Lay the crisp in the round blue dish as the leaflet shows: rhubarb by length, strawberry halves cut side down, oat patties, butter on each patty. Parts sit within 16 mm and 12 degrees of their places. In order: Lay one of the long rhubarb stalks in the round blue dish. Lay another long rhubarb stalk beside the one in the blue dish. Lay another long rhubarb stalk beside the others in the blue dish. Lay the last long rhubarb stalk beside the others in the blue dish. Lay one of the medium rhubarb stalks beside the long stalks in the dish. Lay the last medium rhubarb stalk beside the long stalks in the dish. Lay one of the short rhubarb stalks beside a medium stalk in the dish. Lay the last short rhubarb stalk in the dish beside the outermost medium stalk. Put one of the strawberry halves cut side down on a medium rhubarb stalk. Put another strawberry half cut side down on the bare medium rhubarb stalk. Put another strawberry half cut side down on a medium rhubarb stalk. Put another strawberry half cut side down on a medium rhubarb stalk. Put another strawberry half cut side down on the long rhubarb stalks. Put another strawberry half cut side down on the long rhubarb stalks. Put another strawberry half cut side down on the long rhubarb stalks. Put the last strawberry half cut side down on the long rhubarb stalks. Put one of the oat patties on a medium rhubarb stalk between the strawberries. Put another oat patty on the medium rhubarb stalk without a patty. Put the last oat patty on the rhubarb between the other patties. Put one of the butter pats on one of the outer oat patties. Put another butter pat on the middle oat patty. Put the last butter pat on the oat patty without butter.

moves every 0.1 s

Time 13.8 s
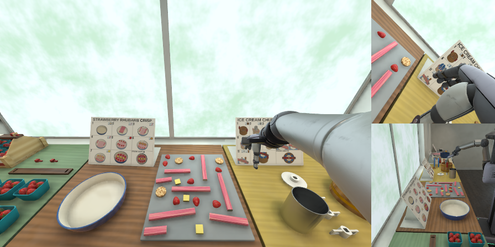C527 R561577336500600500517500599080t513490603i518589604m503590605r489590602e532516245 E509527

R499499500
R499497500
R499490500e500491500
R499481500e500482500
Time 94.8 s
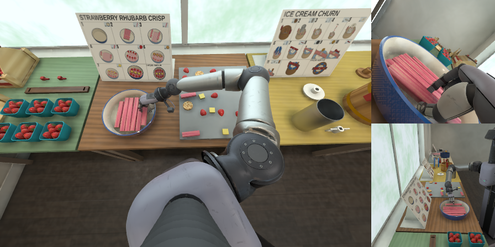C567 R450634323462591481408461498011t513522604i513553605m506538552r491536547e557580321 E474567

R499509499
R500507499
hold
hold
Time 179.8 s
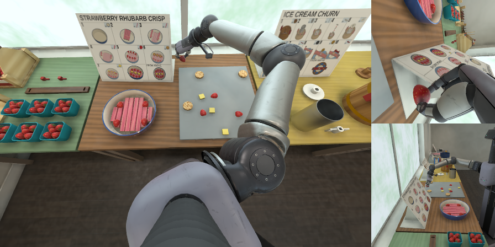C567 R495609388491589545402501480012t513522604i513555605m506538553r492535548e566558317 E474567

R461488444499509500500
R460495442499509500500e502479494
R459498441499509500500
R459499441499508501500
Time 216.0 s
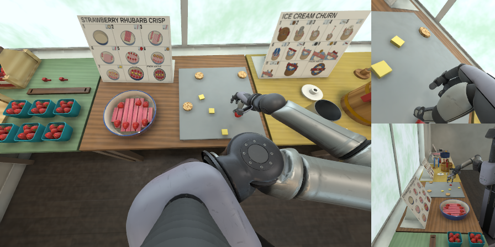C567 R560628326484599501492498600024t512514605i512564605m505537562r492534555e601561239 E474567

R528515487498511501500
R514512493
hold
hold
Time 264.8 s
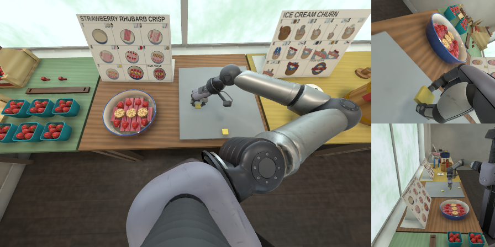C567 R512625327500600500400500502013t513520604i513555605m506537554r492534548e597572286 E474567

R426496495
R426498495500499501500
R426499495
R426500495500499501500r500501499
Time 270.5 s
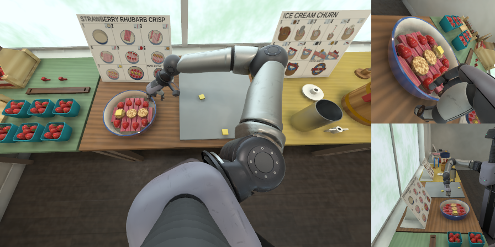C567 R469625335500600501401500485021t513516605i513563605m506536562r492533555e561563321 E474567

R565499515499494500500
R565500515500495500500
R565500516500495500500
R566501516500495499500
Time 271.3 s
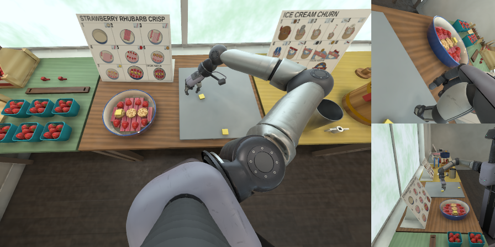C567 R512626346500600500404500473021t513516605i513563605m506536562r492533555e585567304 E474567

R540515510
R526515506500497500500
R513511503
hold
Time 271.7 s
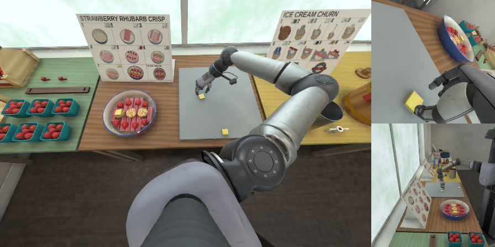C567 R523630348500600500405500469021t513516605i513563605m506536562r492533555e587568301 E474567

R501501500500500499500
hold
hold
hold
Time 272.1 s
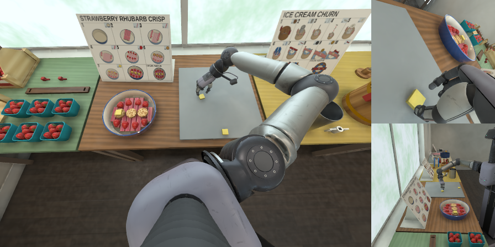C567 R523631348501600500405501469021t513516605i513563605m506536562r492533555e587568301 E474567

R498509500t500496500i500504500
R497518500
R498522500500500501500
R499519500i500501500
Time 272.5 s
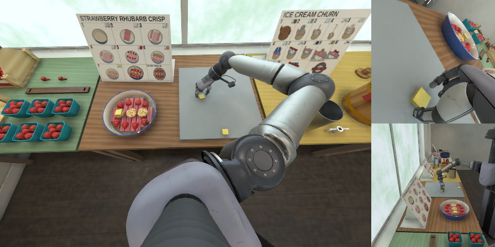C567 R523636348500600500405500469026t513513605i513567605m506536562r492533555e586569303 E474567

hold
R499505499500500500500
hold
hold
hold
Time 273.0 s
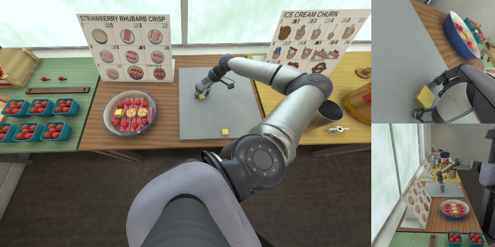C567 R523638349500600500405500469027t513512605i513567605m506536562r492533555e586569303 E474567

Rt500506500i500495500
hold
Ri500495500
Rt500505500i500495500
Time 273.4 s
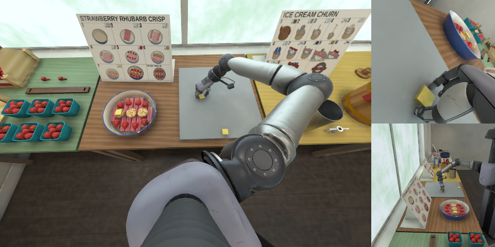C567 R523638349500600500405500469021t513516605i513562605m506536562r492533555e586569303 E474567

Rt500505500i500495500
Rt500505500i500495500
Rt500506500i500495500
Rt500507500i500495500
Rt500504499i500498499
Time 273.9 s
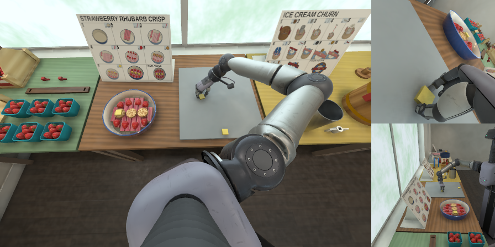C567 R523638349500600500405500469015t513519605i513557606m506536562r492533555e586569303 E474567

Rt501507498i501494498m500500499r500501499
Rt501512497i502490497m500500497r500500498
Rt501513497i502489497r500500497
R499498499i501489497m500500497
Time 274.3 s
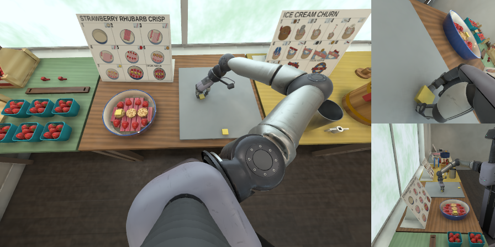C567 R523638349500600500405500469013t513520605i514556605m506536560r492534553e586569303 E474567

R499495499m500500497r500500498
R499489500r500500498
R499482500m500500497r500500498
R492476498500501500500
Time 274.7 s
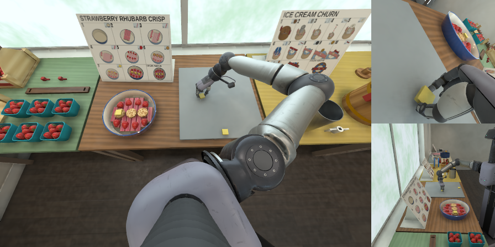C567 R523635348500600500405500469013t513521605i513556605m506536557r492534551e586569303 E474567

R480471494500502500500m500500497r500500498
R463472488500504500500
R448477484500505500500e490496512
R437484481500506500500m500501499r500501499e482497519
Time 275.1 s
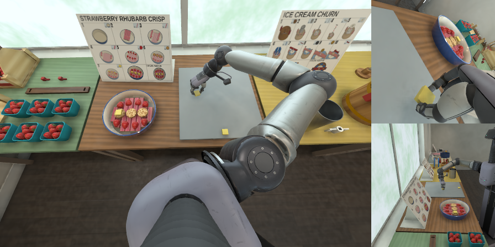C567 R513627346500600500404500473013t513521605i513556605m506536554r492534549e585567304 E474567

R431490479500506500500e476497523
R429494478500507500500
R428496477500507501500m500501499r500501499
R428498477500507501500
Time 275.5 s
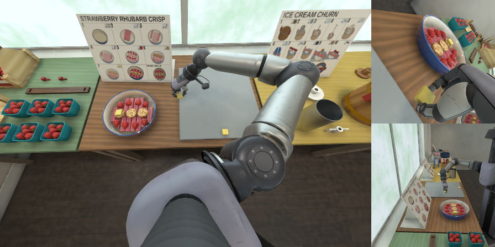C567 R491625339501600500402501480013t513521605i513556605m506537553r492535548e576566312 E474567

R428499478500506501500
R428499478500506501500e449492526
R429499478500507501500e445492523
R429499477500507501500e439492520
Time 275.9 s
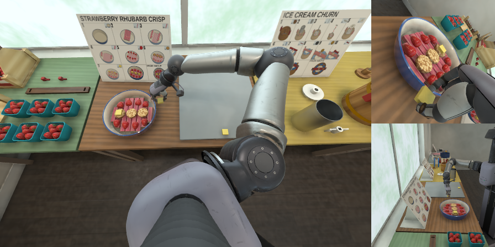C567 R467625333500600500401500487014t513521605i513556605m506538552r492535547e560563321 E474567

R429499478500507500500e436490516
R430499478500506500500e434490511
R433500479500506501500e435493506
R442500482501506501500e443493501
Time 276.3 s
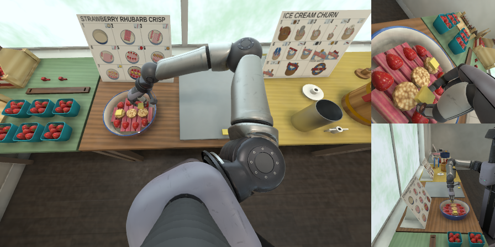C567 R445625326501600499400500494014t513521605i513556605m506538552r492535547e539560326 E474567

R455499487e457497499
R471499491
hold
R494499498500501500500
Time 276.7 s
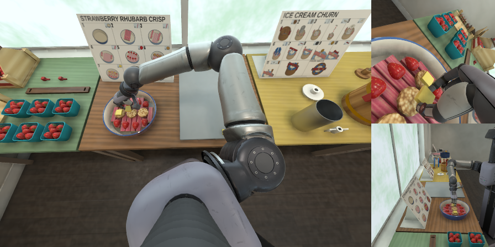C567 R433625323500600500400500498014t513521605i513556605m506538552r492535547e528559325 E474567

R498499499
hold
hold
R501506499
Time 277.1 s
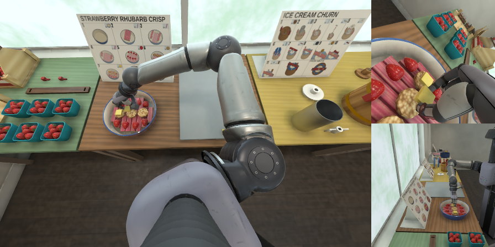C567 R433625323500600500400500498014t513521605i513556605m506538552r492535547e527559325 E474567

R501512499
R501519499
R501521499
R501518499501500500500
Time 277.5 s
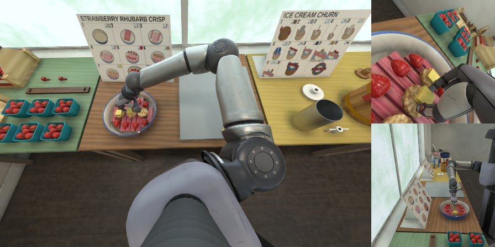C567 R433631323500600500400500498014t513521605i513556605m506538552r492535547e526561325 E474567

R500512499
hold
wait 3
R500499499t500509498i501492498r500501500
R500497499t500503499i500497499r500501500
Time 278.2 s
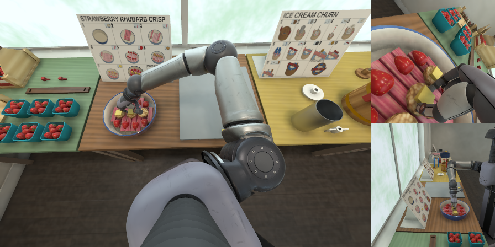C567 R433633323500600501400500498014t513521605i513556605m506538552r492536547e525562326 E474567

R500494500t500499500i500501500r500499500
R500490500t500498500i500502500r500499500
R500484499t500497500i500503500
R502480499t500496500i500503500
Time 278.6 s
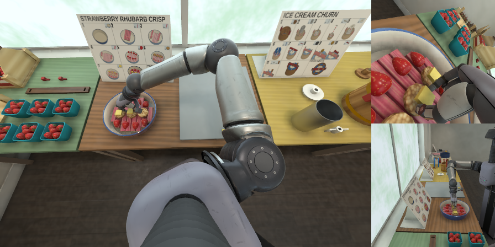C567 R433630323500600501400500498017t513518605i512559605m506538552r492535547e526560325 E474567

R516481501499500500500i500503500m500500501r500500501e521494501
R533485504497500500500t500499500m500499505r500499504e537497501
R550490506496500500500i500502500m500498506r500499505e553501500
R561494505496500500500m500499506r500499505e562502496
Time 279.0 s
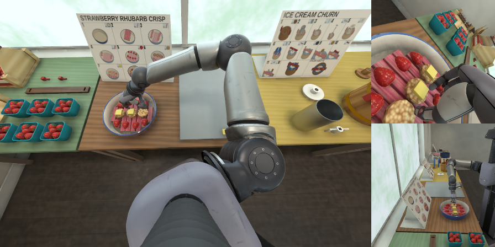C567 R442625324500600498400500498021t512516605i512562605m506537557r492534551e536558326 E474567

R566496503496500500500m500500505r500500504e567503491
R568498501496500500500e569506485
R568498499496500499500m499500502r500500502e568508480
R568500497496499499500
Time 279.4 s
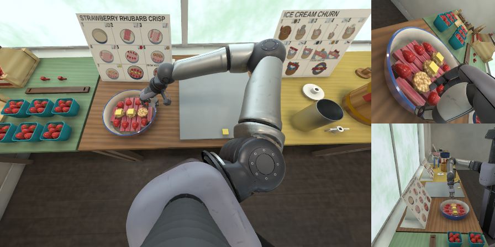C567 R463624325499600494400499499021t512516605i512563605m505537561r492534555e558560322 E474567

R568500494496499499500m500500501
R568500491496499499500
R568500489496500499500
R567500487496500499500
